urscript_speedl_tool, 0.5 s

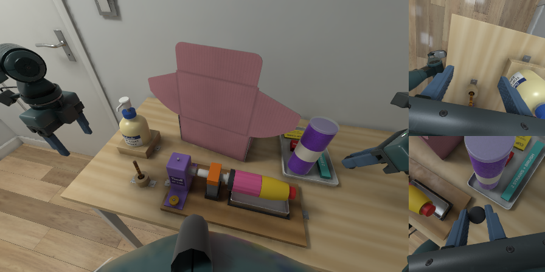R 353 329 256, -24 88 40, 86 0 51, 27. L -350 341 333, 0 100 -1, 24 1 97, 74. Base. Head -3 44. Camera 521, 0 70 72, 100 0 0

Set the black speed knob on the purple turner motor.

speedl(in_tool([0.119, -0.257, -0.008, 0.48, -0.01, -0.89]), a=5) # right
rq_move(255) # right
speedl(in_tool([0.000, 0.000, 0.000, 0.00, 0.00, 0.00]), a=5) # left
rq_move(83) # left
set_base([0.000, 0.000, 0.000])
set_head([0.00, 0.00])
